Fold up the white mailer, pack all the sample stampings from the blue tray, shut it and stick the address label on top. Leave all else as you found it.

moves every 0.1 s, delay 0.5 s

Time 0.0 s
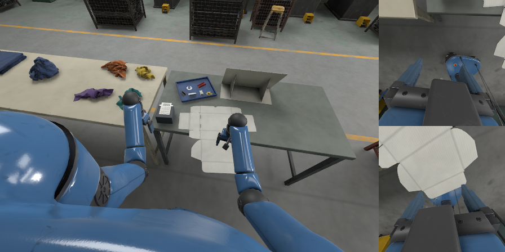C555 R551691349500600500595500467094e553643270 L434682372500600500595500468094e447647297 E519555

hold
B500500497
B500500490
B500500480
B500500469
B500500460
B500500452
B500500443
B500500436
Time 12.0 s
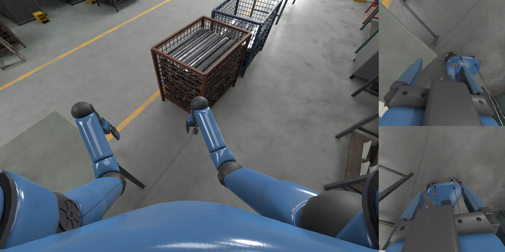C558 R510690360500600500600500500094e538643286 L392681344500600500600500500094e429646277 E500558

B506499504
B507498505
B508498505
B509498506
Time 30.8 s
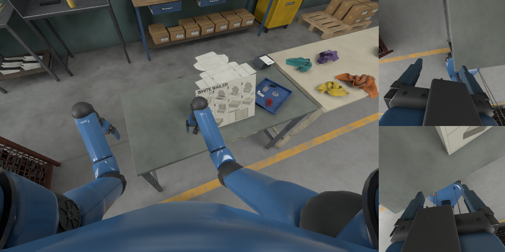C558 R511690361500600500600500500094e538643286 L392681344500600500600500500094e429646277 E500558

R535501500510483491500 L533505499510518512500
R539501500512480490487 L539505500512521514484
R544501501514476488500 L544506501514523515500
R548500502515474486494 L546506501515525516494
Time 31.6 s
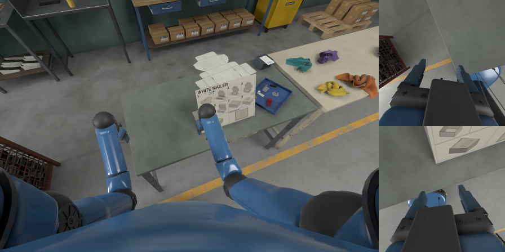C558 R527691361512597519594483529081e543647277 L408684344483597520594522473078e439651263 E500558

R544500503516474487500 L548506501514525516500
R542500502515475488500 L547506501514524515500
R538499501514477489500 L541505502512520512500
R534499501513480489500 L534504501509517510500
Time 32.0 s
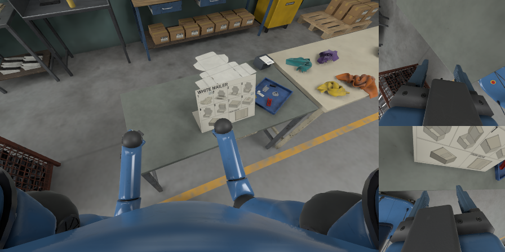C558 R548691362517586547570456556070e551652259 L430686345472583549568553449066e446653241 E500558

R532499501512481490500 L529504501508515509500
R531500500511482490500 L526504500507513507500
R529499500511483490500 L521502500506510506500
R524499500509485492500 L512501500
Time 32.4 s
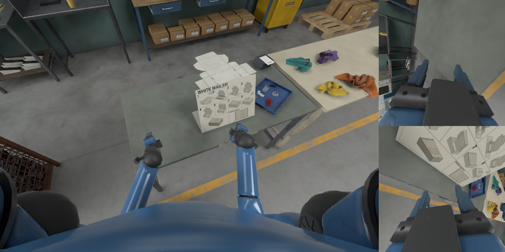C558 R565691363510572568539434564066e553653244 L448688346476566572536574444066e440651227 E500558

R518499500506489494500 L504500500501502501500
R509499500503494497500
R502499500501498499500 L499500500
hold
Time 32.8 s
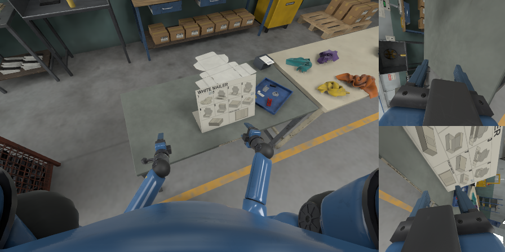C558 R580690363497558582510419558066e552653241 L462690346486553583512585448066e436650225 E500558

hold
hold
hold
B502498501
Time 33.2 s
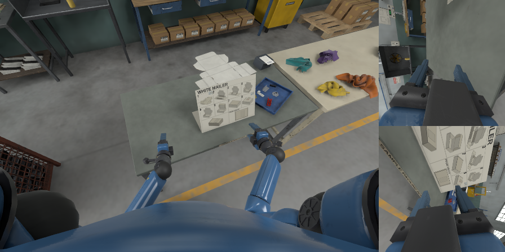C558 R588690363488550586493413550066e553653245 L465690346488550586506587450066e435650225 E500558

B506491504
B512482508
B517473512
B523466515
B528459518
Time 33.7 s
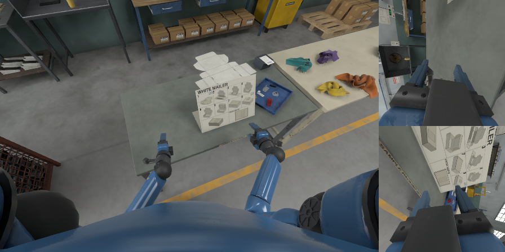C558 R588690363488550586493413550066e553653245 L465690346488550586507587450066e435650225 E500558

B532454521
B534450523
B536447524
B537446524
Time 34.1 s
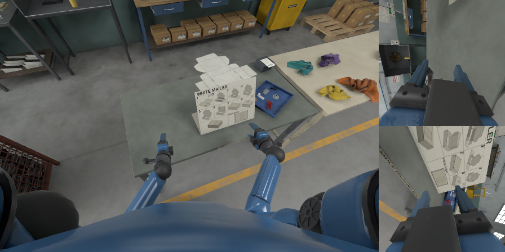C558 R588689364488550586493413549066e555653246 L466690346489550586507587451066e437650226 E500558

B537446524
B536448524
B534450522
B530455520
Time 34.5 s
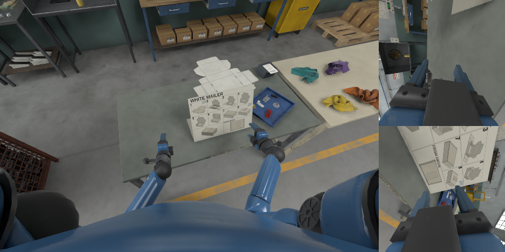C558 R588690363488550586493413550066e553653245 L465690346488550586507587450066e435650225 E500558

R498499499 B526461518
B522468515
B516475511
B510484507
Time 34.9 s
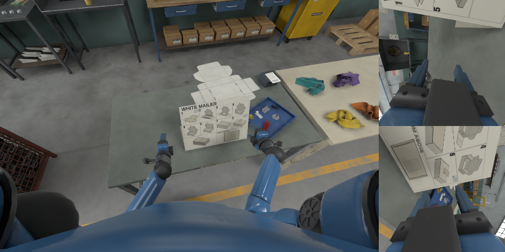C558 R587690363488550586493413550066e552653245 L464690346488550586506587450066e434650225 E500558

B505493503
hold
hold
hold
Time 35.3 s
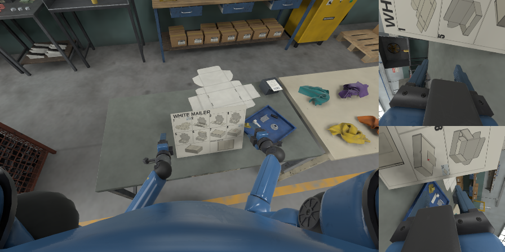C558 R587690363488550586493414550066e552653245 L464690346488550586506586450066e434650225 E500558

hold
hold
R504501500 L504500498
R504501499500499500500 L505500496500499500500
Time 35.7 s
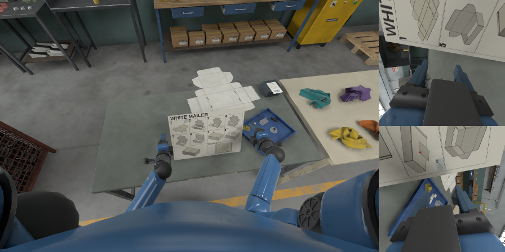C558 R587690363488550586493414550066e552653245 L464690346488550586506587450066e434650225 E500558

R502500499 L503499496
hold
hold
hold
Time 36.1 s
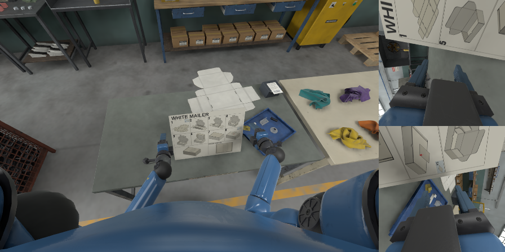C558 R588690363488550586493413550066e553653245 L465690346488550586507587450066e435650225 E500558

R493511519 L502512520
R486521535 L503522537
R484518529 L507518533
R485510514 L511509518
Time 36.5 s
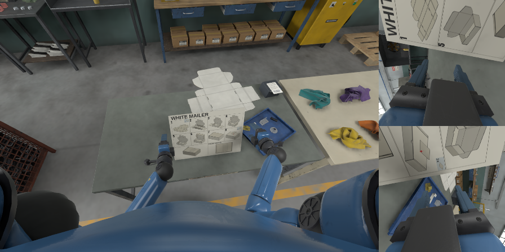C558 R589690363487550586493413550066e553653246 L466690345488550586507587450066e434650226 E500558

R486503502 L512503506
R488499497 L510499500
R492498496 L507499498
hold
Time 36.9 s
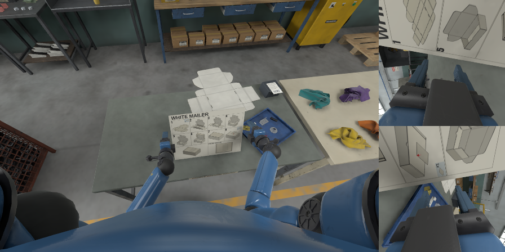C558 R586695371487550586493413549066e556653252 L467695353488550586507587451066e439652233 E500558

hold
hold
R492502499
hold
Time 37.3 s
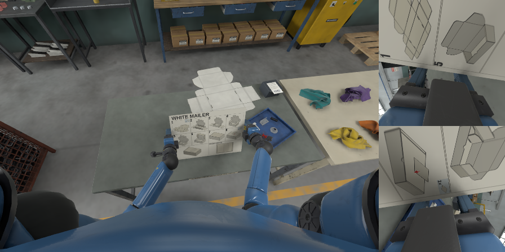C558 R581697374488550586493414550066e556653251 L470697357487550586507587450066e441653237 E500558

R490497499 L505495503
R482484503500500501500 L496482509
R472475508500501501500 L486471516500502500500
R463481511 L477477521500503500500
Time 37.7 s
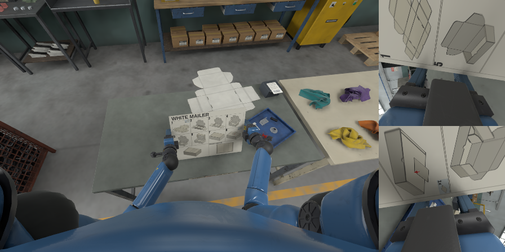C558 R581697374488550586492414550066e556653252 L470697357487550586507587450066e441653237 E500558

R457492514500502501500 L471489524500503500500
R455497516 L469494526500503500500
R454499516501502501500 L469495526
R454499516 L469496526501502500500
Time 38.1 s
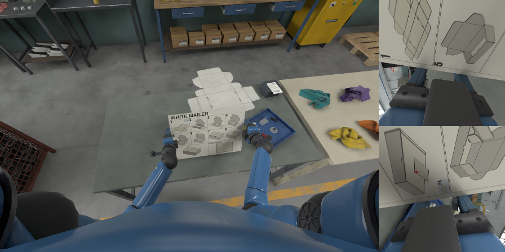C558 R579694375488550586492414550066e556653252 L468695358487550585507586450066e441653237 E500558

R454499515501502500500 L469497525501503500500
R454500515500502500500 L469497525500503500500
R457499514500501501500 L471497523500502500500
R468499510500501500500 L483498516
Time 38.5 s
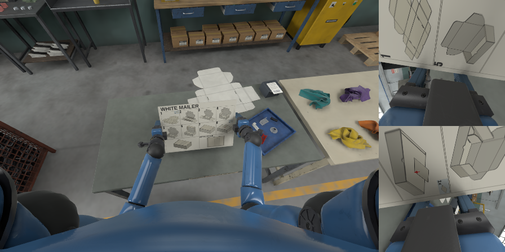C558 R567689380490551586494414550066e555653253 L456689367489551586506586450066e444653239 E500558

R480499504 L495499508500501500500
R487499500 L503498503
hold
hold
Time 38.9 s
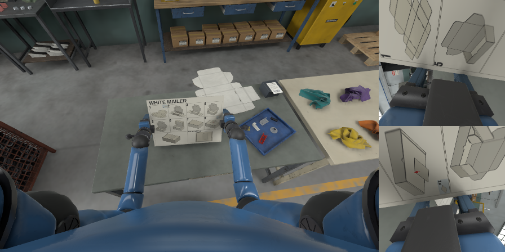C558 R549689388493550586496414550066e553653258 L437689379493550586504586450066e445653248 E500558

hold
R492499500500500500500
hold
B501501501
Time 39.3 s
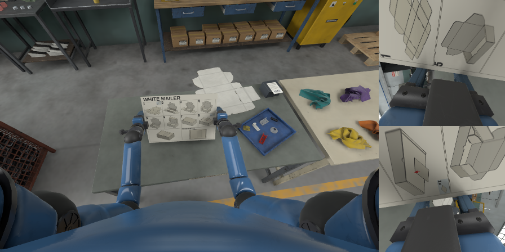C558 R542689391494550586496414550066e552652261 L430688383494550586503586450066e445653253 E500558

B502501502
B504502502
B505502503
B506503504
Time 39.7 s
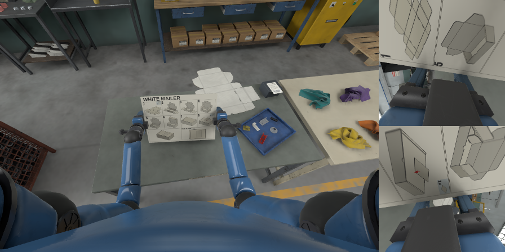C558 R542688391493550586497414550066e552652261 L430688383494550586503587450066e445653254 E500558

B507503505
B509504505
B509504506
B509504506
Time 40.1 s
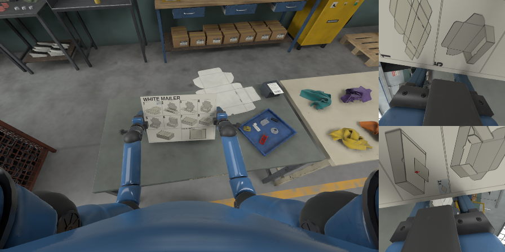C558 R542688391493550586497413550066e552652262 L430688383494550586503587450066e444653254 E500558

B509504506
B509504506
B508503505
B508503505
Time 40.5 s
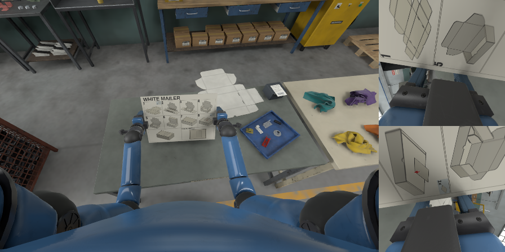C558 R542688391493550586497414550066e552652261 L430688383494550586503587450066e445653254 E500558

B507503505
B506503504
B505502503
B504502502
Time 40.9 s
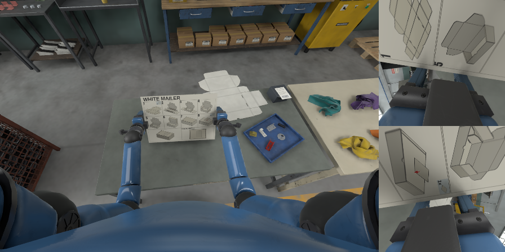C558 R542688391493550586497414550066e552652261 L430688383494550586503586450066e445653253 E500558

hold
hold
B501500501
B503501502
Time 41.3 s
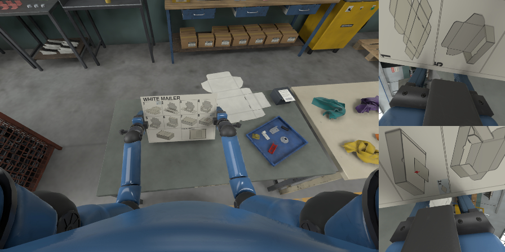C558 R542689391493550586497414550066e552652261 L430688383494550586503586450066e445653253 E500558

B504502503
B505502504
B507503504
B508503505
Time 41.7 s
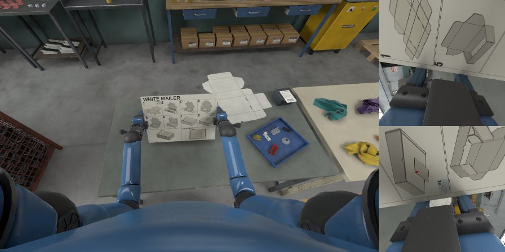C558 R542689391493550586497414550066e552652261 L430688383494550586503586450066e445653253 E500558

B508504505
B509504506
B509504506
B509504506
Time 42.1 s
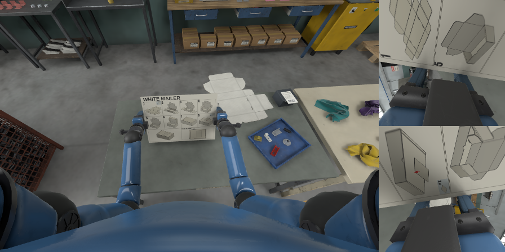C558 R542688391493550586497413550066e552652261 L430688383493550586503587450066e444653254 E500558

B509504505
B509504505
B508503505
B507503505
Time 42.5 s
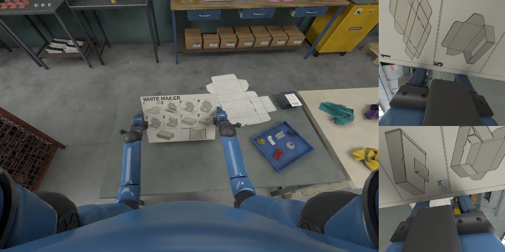C558 R542688391493550586497414550066e552652261 L430688383494550586503587450066e444653254 E500558

B506502504
B504502503
B503501502
hold
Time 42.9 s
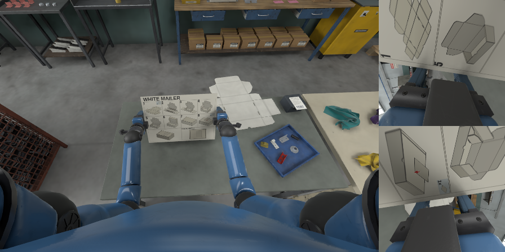C558 R542688391493550586497414550066e552652262 L430688383494550586503587450066e444653254 E500558

hold
B501501501
B503502502
B505502503
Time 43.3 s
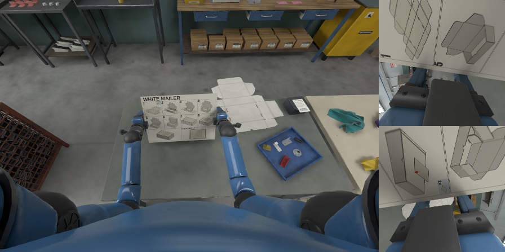C558 R542688391493550586497414550066e552652261 L430688383494550586503586450066e445653253 E500558

B506502504
B507503504
B507504505
B508504506
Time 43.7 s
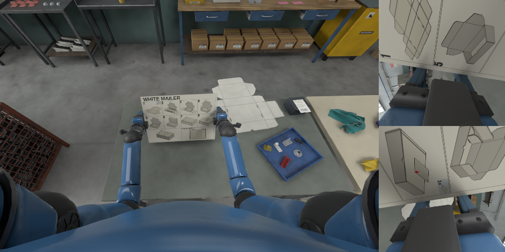C558 R542688391493550586497413550066e552652261 L430688383493550586503587450066e444653254 E500558

B509504506
B509504505
B509504506
B509503506
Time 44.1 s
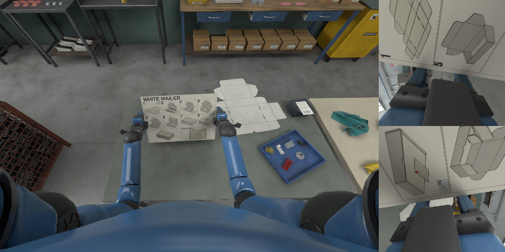C558 R542688391493550586497414550066e552652261 L430688383494550586503586450066e445653253 E500558

B509503505
B508503505
B507503505
B505503504
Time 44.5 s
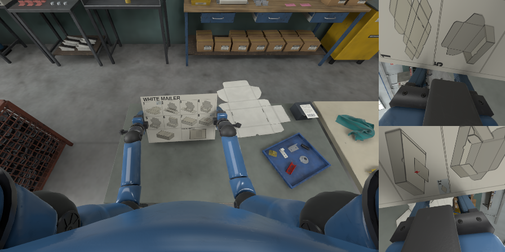C558 R542688391493550586497413550066e552652261 L430688383494550586503587450066e445653254 E500558

B504502503
B503501502
hold
B501501501
